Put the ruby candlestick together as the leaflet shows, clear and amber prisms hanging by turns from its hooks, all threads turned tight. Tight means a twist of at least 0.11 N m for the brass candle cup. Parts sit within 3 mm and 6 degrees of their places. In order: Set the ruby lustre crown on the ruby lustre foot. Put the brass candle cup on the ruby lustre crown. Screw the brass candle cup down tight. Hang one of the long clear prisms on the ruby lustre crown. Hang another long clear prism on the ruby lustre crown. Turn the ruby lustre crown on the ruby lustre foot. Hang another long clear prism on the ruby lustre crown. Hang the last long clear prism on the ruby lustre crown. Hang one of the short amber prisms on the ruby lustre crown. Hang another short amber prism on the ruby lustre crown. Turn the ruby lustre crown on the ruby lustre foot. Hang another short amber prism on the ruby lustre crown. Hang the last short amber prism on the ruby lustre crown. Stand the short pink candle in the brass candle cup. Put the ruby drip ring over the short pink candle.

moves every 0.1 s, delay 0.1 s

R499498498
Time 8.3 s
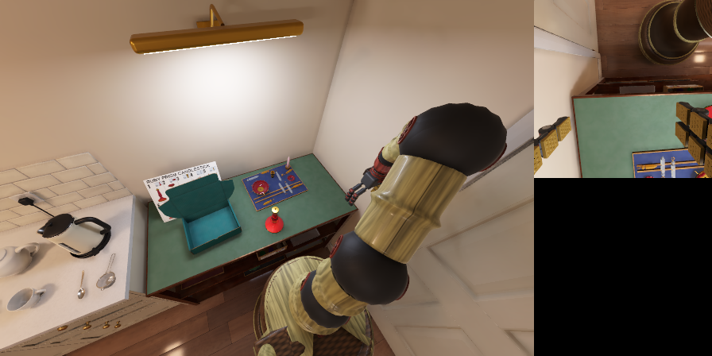C551 R611680366500600500407500462132e564543302

B500497504
B501488513
B502477524
R503500501 B503467536
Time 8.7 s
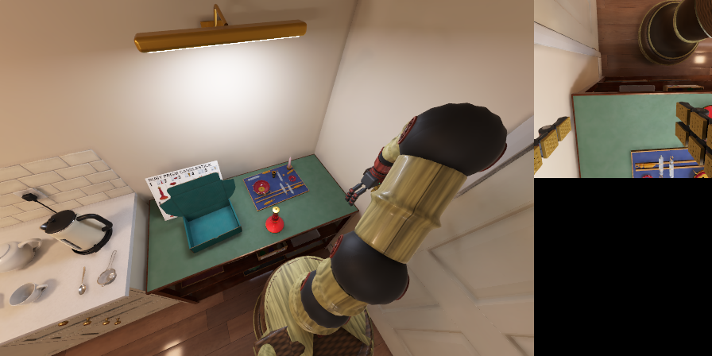C551 R612679367501600500407501463132e565542302

B505459546
B506453552
B506449555
B506449556
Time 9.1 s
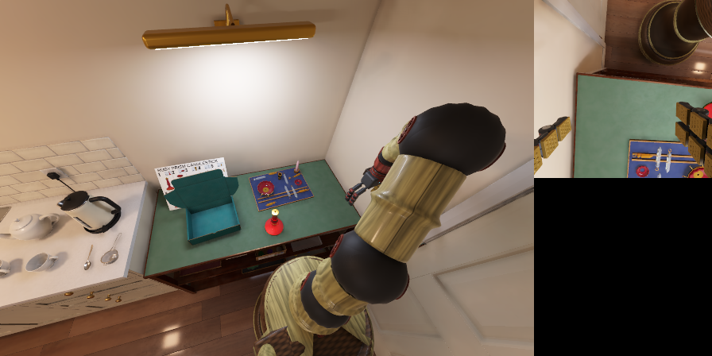C551 R611680367500600500407500463132e563543301

B506452553
B505457547
B504465538
B502475527
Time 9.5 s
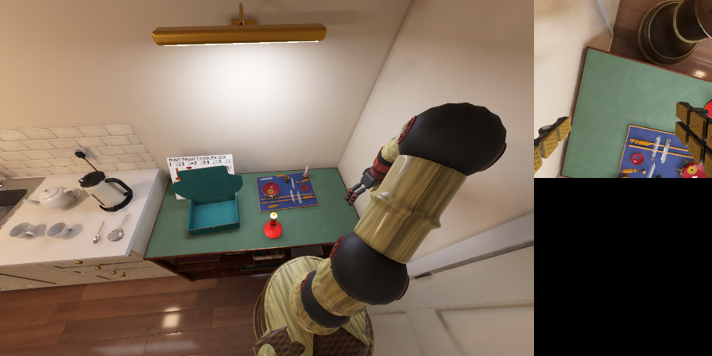C551 R610680366500600500407500463132e561543300

B501486515
hold
hold
hold
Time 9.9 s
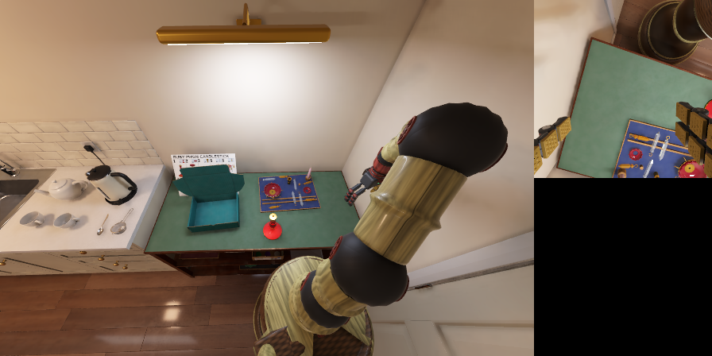C551 R609680365500600500407500462132e562542301

hold
hold
R496502502
R489505505
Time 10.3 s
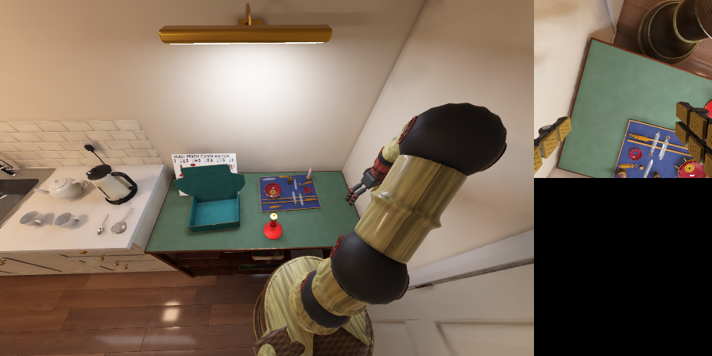C551 R611680366500600500407500463132e564543302

R480510510
R473514515500499500500
R467519520
R463523523
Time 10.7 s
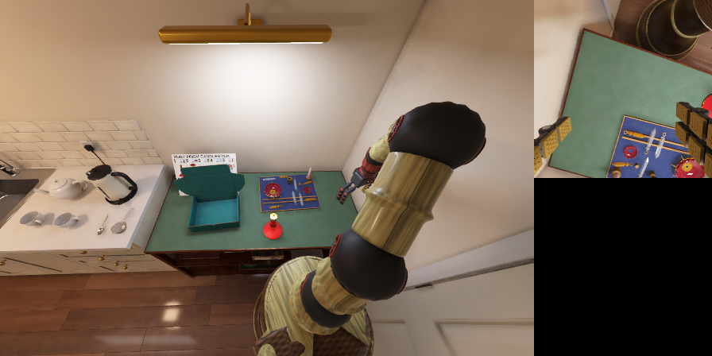C551 R601685372501600500408500462132e562544306

R462525523
R462524523501499501500
R461524523
R461523523
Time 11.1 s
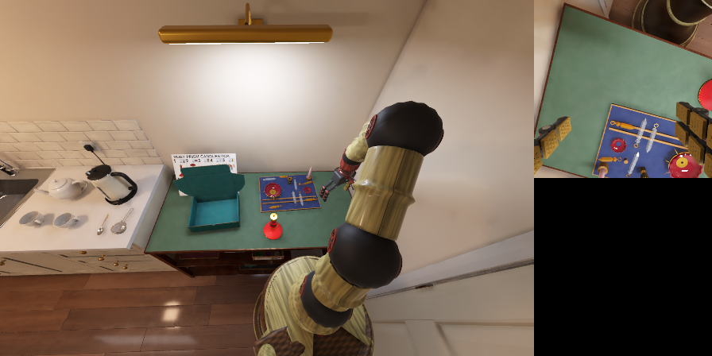C551 R585697383500600499408500461132e559550316

R461524523
R461524524501499501500
R461524524
R461524524
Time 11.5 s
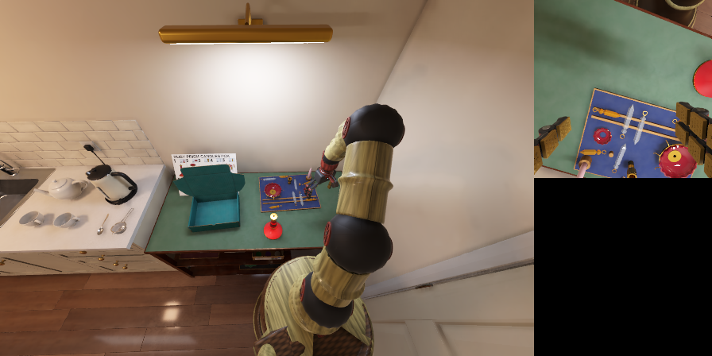C551 R569708394500600499408500461132e554557328

R461524523501499500500
R461524523
R461524524
R462524524501499501500
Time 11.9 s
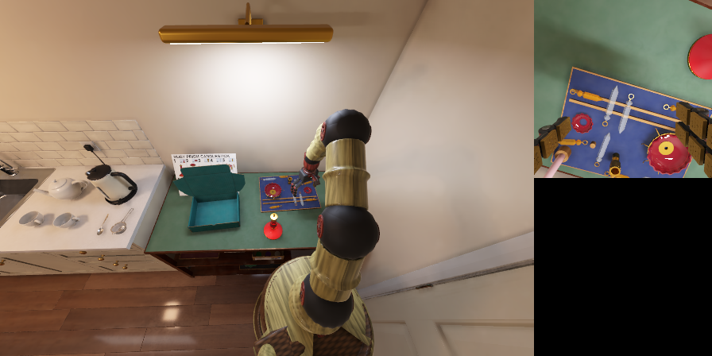C551 R552719405501600499408500460132e546567339

R462524524
R462524524
R461523524
R461523524501499501500
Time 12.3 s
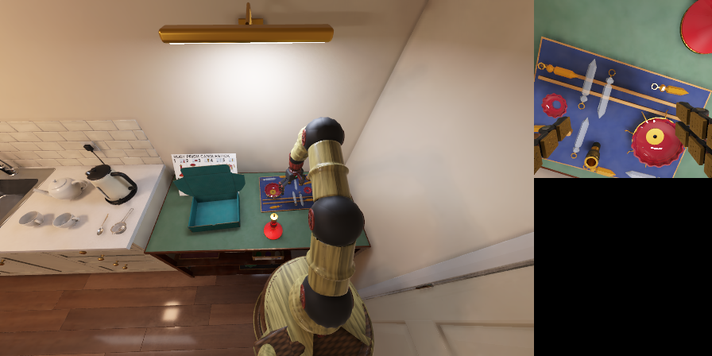C551 R538729414500600499409500459132e537578349

R461524524
R462524524
R466521522502499500500
R472517518
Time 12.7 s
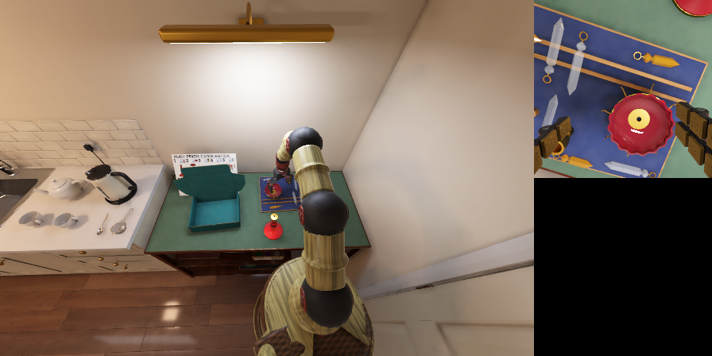C551 R520741426500600499409500458132e528592357

R480511512
R488506507
R495502503
R499499500
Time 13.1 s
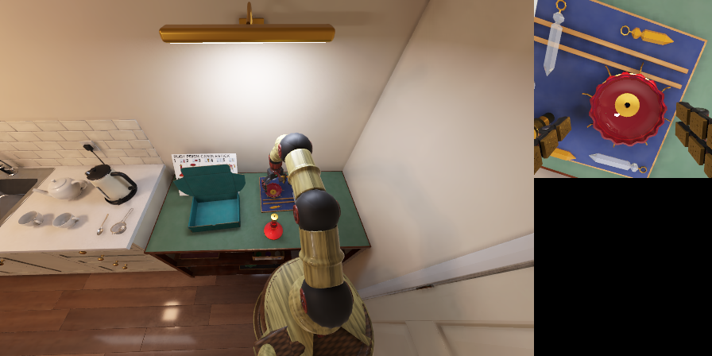C551 R513746431501600500409500458132e523600360

hold
hold
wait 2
R500497499
hold
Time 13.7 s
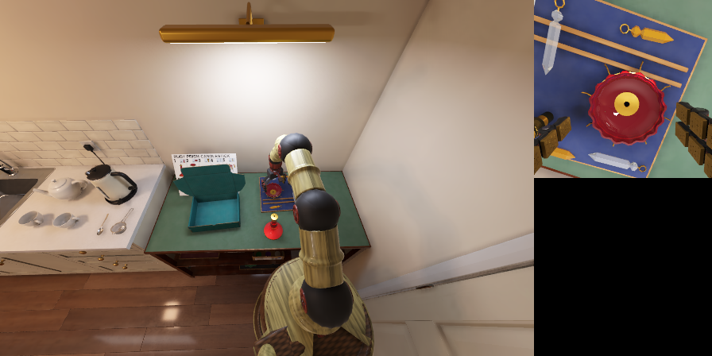C551 R512746432500600500409500458132e523600361

R500497498
hold
hold
hold
R499502499500499500500
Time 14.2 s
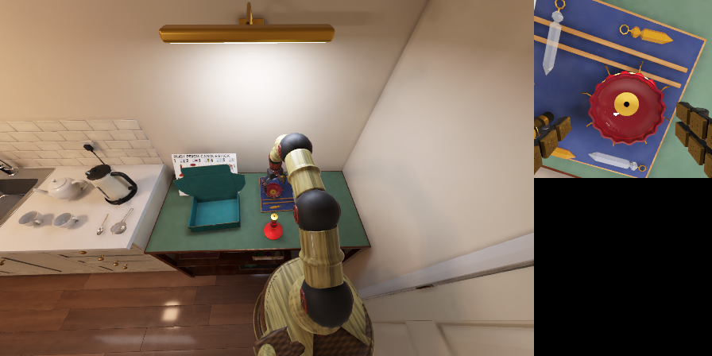C551 R512746431500600500409500458132e523600361

R498507498
R497513497500498500500
R497515497
R498514498
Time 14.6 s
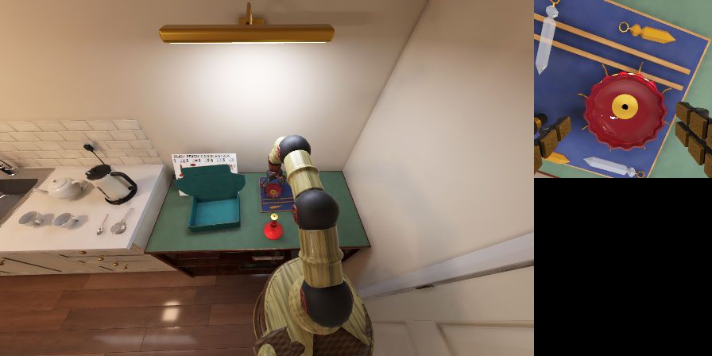C551 R511749431500600500410500456132e522602362

R499511499500499501500
R500508498
R500505499
hold
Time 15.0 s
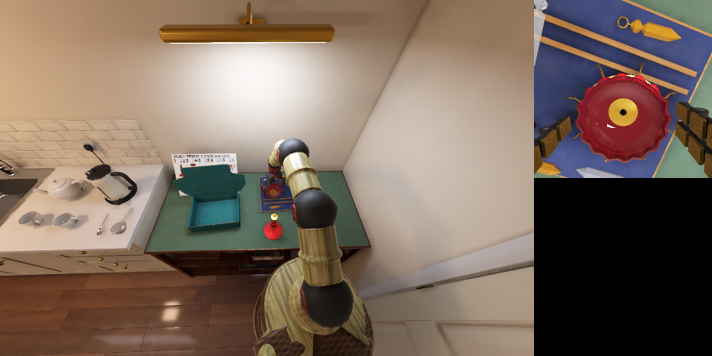C551 R511756431499600499411499455132e522607363

hold
R500498499501500500473
hold
hold
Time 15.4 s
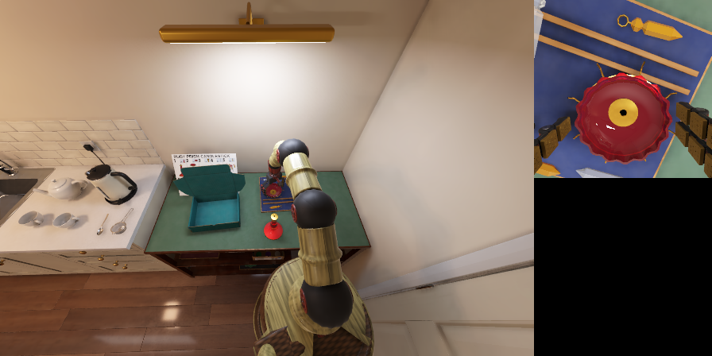C551 R511756431499600500411499455132e522607363

hold
hold
hold
hold
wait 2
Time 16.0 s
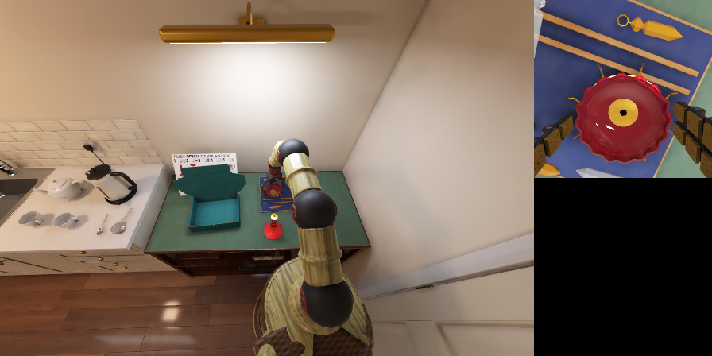C551 R511756431499600500411499455128e522607363

hold
hold
hold
hold
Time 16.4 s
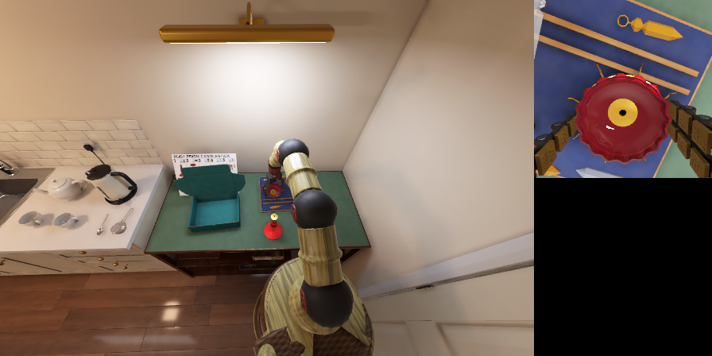C551 R511756431499600500411499455116e522607363

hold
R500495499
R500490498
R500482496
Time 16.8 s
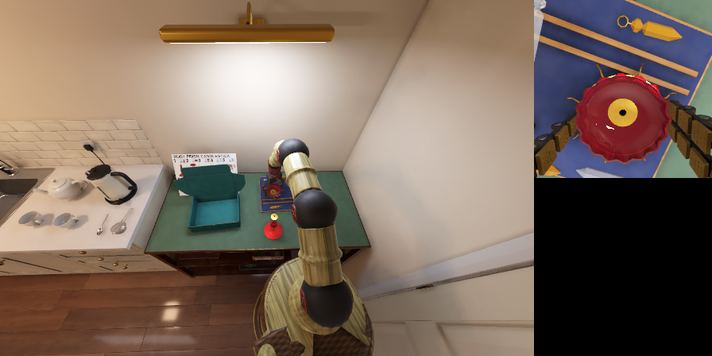C551 R511756431499600500411499455115e522607363

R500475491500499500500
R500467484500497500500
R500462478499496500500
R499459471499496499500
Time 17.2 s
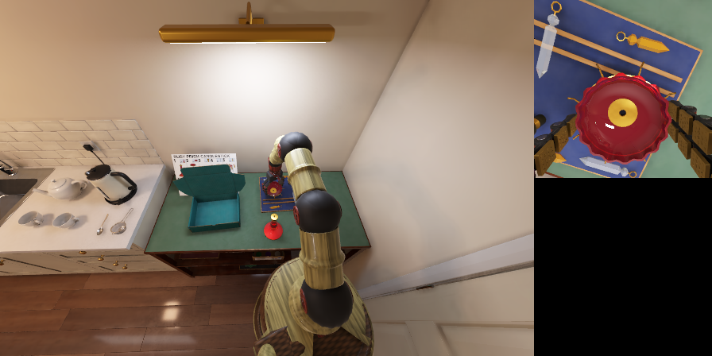C551 R511745426499600501412500452117e522598359

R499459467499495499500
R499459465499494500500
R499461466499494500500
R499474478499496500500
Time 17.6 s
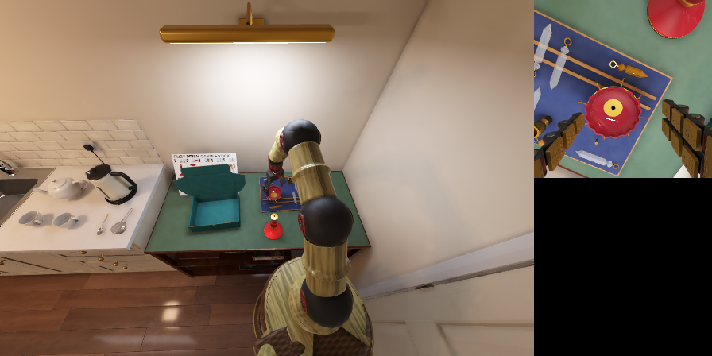C551 R511727413499600501416500446105e522579348

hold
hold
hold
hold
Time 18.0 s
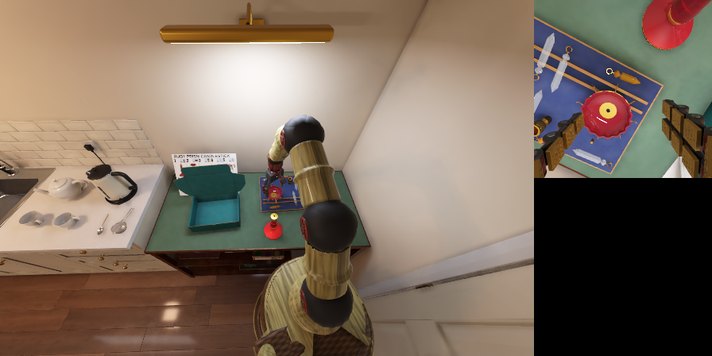C551 R510724410500600500417500444105e522573344

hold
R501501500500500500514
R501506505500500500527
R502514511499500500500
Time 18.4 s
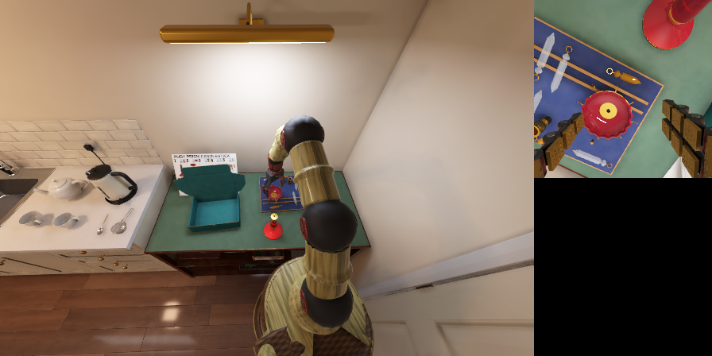C551 R510724410500600500417500444105e522574344

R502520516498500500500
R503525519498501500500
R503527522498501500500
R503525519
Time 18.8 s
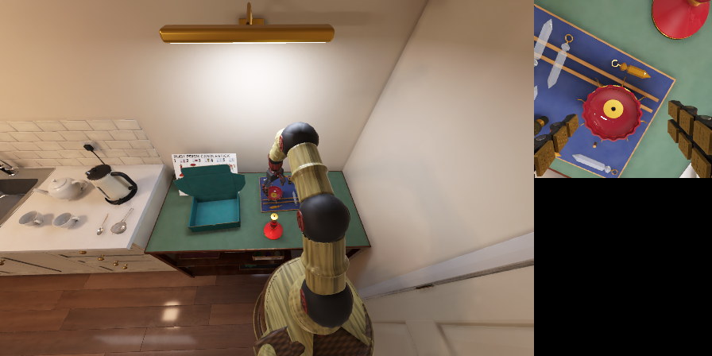C551 R511734418500600497417498444122e522583352

R503521516499500500500
R502514511
R501509506
R500503502
